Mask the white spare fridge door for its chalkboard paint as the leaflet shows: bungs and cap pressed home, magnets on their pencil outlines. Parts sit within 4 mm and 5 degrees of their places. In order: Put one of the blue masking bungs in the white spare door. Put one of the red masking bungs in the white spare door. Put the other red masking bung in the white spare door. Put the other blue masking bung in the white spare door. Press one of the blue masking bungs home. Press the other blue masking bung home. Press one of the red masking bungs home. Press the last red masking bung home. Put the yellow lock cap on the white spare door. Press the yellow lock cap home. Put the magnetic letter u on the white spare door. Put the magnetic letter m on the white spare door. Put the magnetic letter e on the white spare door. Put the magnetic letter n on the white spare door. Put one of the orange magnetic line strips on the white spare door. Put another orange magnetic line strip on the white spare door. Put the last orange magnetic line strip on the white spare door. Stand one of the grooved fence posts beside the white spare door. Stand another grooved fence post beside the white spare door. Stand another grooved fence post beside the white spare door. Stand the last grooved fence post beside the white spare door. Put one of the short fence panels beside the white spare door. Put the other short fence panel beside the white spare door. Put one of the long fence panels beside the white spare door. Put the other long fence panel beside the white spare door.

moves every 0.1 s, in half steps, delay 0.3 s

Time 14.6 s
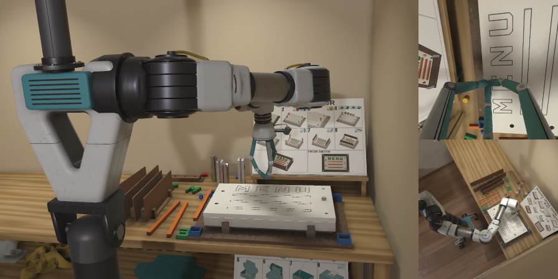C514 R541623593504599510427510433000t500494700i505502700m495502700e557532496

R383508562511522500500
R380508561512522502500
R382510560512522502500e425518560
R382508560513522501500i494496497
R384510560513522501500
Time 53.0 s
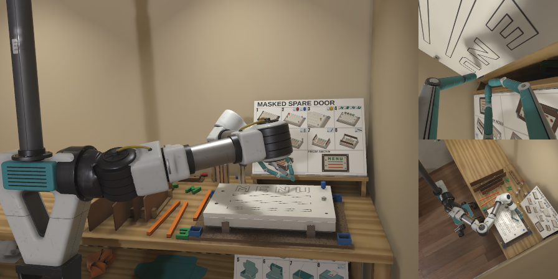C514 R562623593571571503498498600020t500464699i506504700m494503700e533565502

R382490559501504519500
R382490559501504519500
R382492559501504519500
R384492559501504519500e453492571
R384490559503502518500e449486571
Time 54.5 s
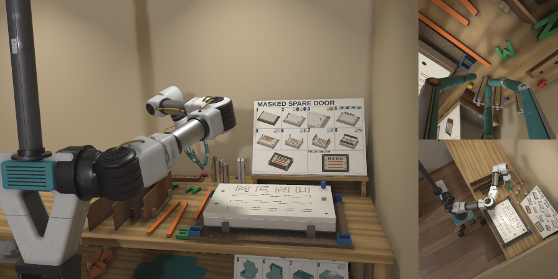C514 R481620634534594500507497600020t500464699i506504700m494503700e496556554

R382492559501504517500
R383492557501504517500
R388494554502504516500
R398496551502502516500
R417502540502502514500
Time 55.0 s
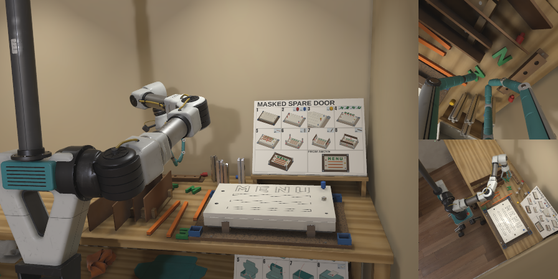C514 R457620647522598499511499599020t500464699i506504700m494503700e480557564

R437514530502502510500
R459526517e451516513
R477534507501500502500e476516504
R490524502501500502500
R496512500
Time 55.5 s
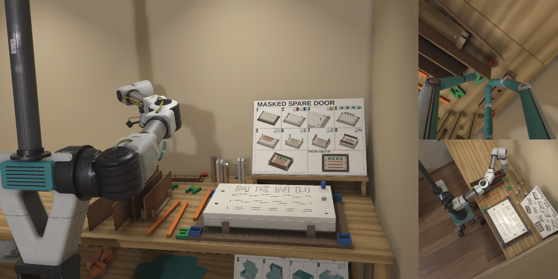C514 R436620657511599499513500599020t500464699i506504700m494504700e458559571

hold
hold
hold
R499504498500496489500
R497512499501494480500
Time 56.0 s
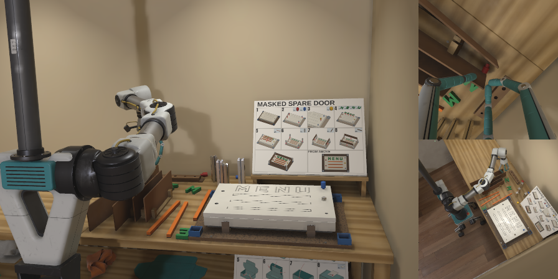C514 R433625659509600499514500599020t500464699i506504700m494503700e456561572

R496530500501494480500
R496548500
R500562500
R500568500
R499568498
R498564496
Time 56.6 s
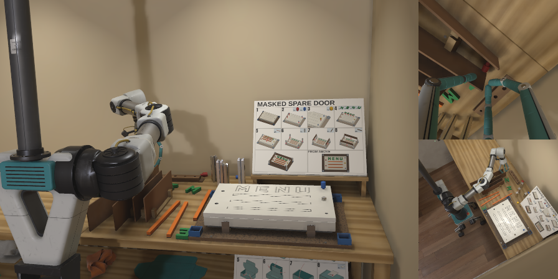C514 R434630659519598499511499599020t500464699i506504700m494504700e452563573

R498556494
R497542493e498520501
R497526493
hold
hold
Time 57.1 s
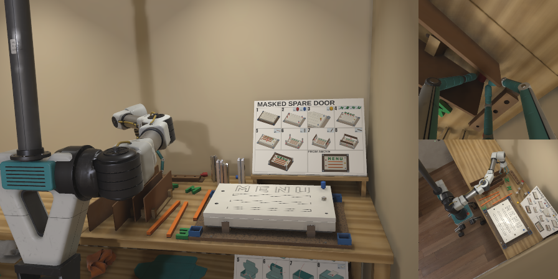C514 R434644660519598499511499599020t500464699i506504700m494503700e453572573

hold
hold
Rt500505500i496498500m504498500
hold
Rt500505500
Rt500505500
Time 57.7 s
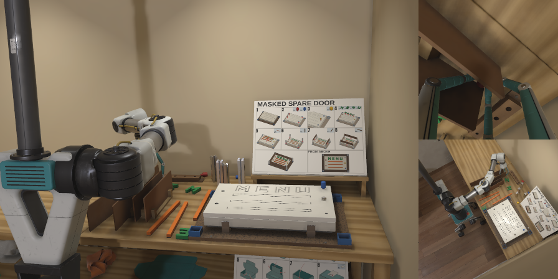C514 R434648659519598499511498599020t500465699i506504700m494503700e454572573

Rt500505500
Rt500505500
Rt500503499i494497497m507497497
Rt500506498i489494495m512493495
Rt500510496i484491492m517490492
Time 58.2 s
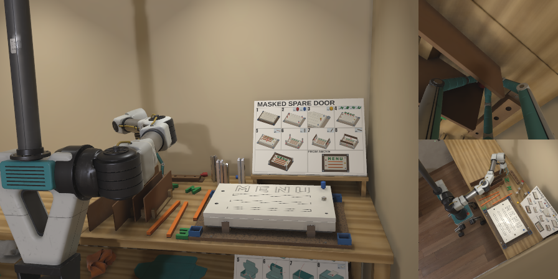C514 R434648659519598500511498599014t500472700i505503700m495503701e454572573

R497496497t500510497
R497492497i484492493
R497486497
R498480496
R498478496
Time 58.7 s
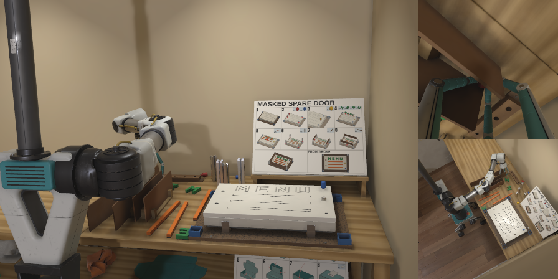C514 R434648659519598499511498599011t500474698i504501699m496502700e454572573

R498484496
hold
hold
hold
R497472499
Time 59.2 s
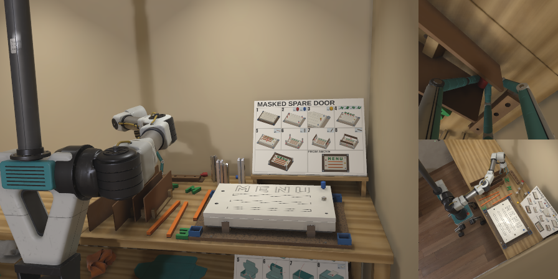C514 R434645659519598500511498599011t500474698i504501699m496502700e454571573

R496444500
R496408500
R495388498
R497382497
R501388493e471444497
R512410482
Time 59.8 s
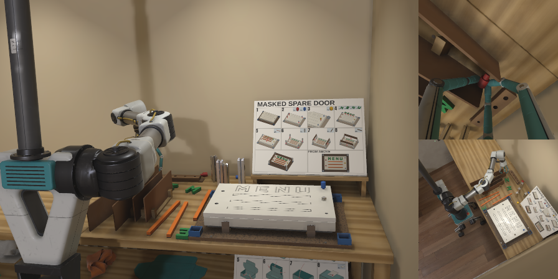C514 R433637659519598500510498599011t500474698i504501699m496502700e453567573

R526434470499498498500
R547464452500496500500
R567486436498494501500
R584500420498494501500e644494456
R593508410498494501500
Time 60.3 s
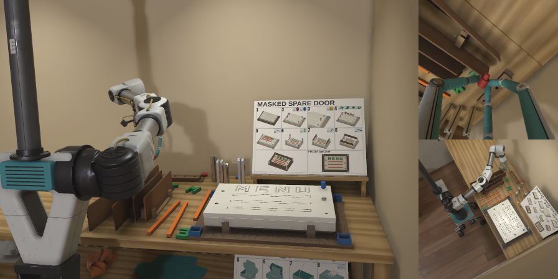C514 R436615657519598500510498600011t500474698i504501699m496502700e458555570

R595510405498492501500
R597512404498492501500
R597512404497492499500
R598512406497492499500e611512418
R598512406497492499500e602510413
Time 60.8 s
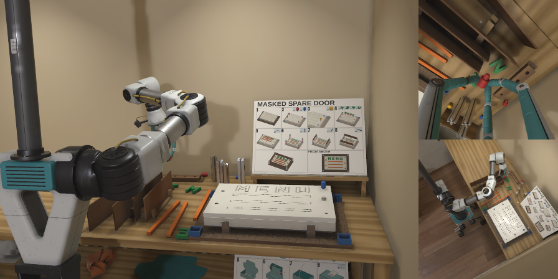C514 R453615641519598501505498600011t500474698i504501699m496502700e485554561

R596512407498492501500e595510409
R598512406498492501500
R598512406497492499500
R598512406497492499500
R596512407497492499500
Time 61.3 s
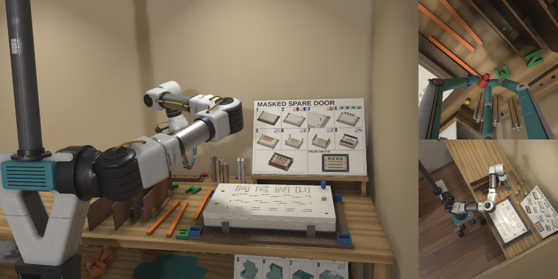C514 R477619619519598502498499600011t500474698i504501699m496502700e514557538

R596512407498494501500
R596512407500494500500e554518385
R590510413499494498500
R580508422499494498500
R559512439497494499500
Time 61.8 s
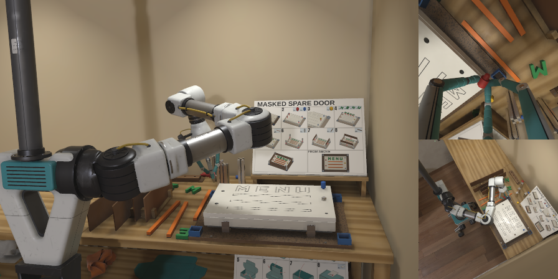C514 R499622599519598502492499600011t500474698i504501699m496502700e529562514

R543518457
R522524476
R508528488
R500522496
hold
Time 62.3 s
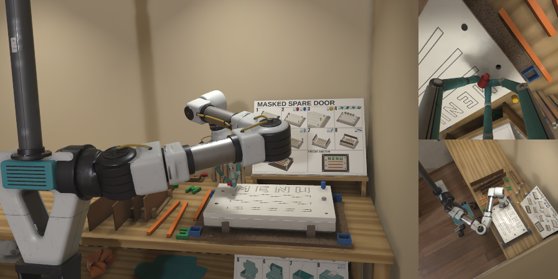C514 R514625585519598502488500599011t500474698i504501699m496502700e534565499

hold
hold
Rt500493500i501502500m499502499
Rt500491501
Rt500491501i501502500
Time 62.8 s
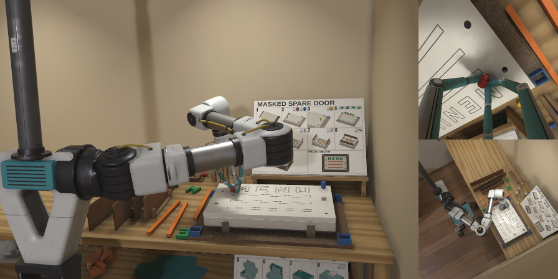C514 R515629584519598502488500599011t500474698i504501699m496502700e534567497

Rt500491501m500501500
Rt500492501
Rt500492501
Rt500493500
Rt500494500
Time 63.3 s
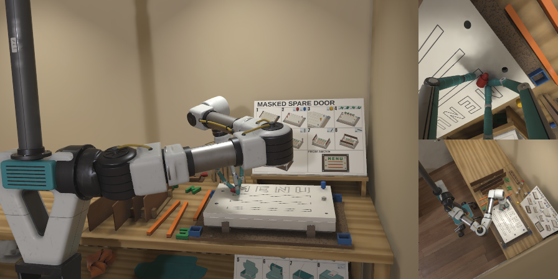C514 R515629584519598502488500599022t500461700i506503699m494503699e534567497

Rt500495499
Rt500496499
hold
Rt500498500
hold
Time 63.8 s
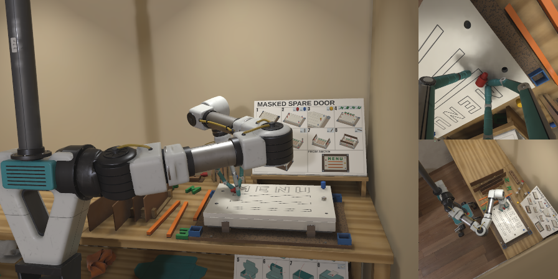C514 R515629584519598502488500599029t500451700i506503699m494503700e535567497

R497496499501500502500t500503500i498499500m503499500
R502496499499500513500t500505500i497498500m504498500
R506496500498500527500t500505500
R511496500495498545500t500505500
R513496501494498559500t500505500
R515498500493500568500t500505500
R517500499493500572500t500505500
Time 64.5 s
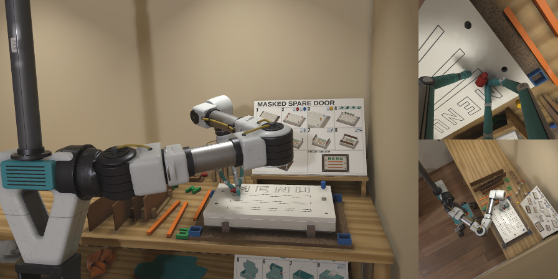C514 R515629584512599501488500599026t500453699i505502700m495502700e535567496

R516502498492500570500t500505500
R514502498492500566500t500505500
R510502498495500552500t500505500
R506502498496500538500t500505500e494506528
R501500497498500522500t500505500
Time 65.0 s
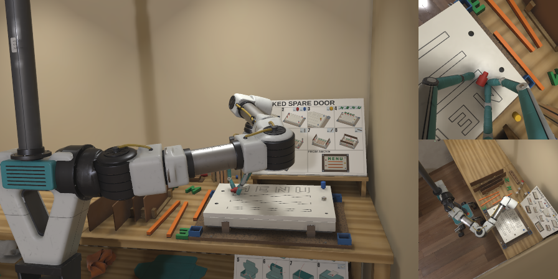C514 R516629584460591495488500599020t500462699i505501700m495502700e535570496

Rt500505500
Rt500505500
Rt500505500
Rt500505500
Rt500503499i493497497m507497497
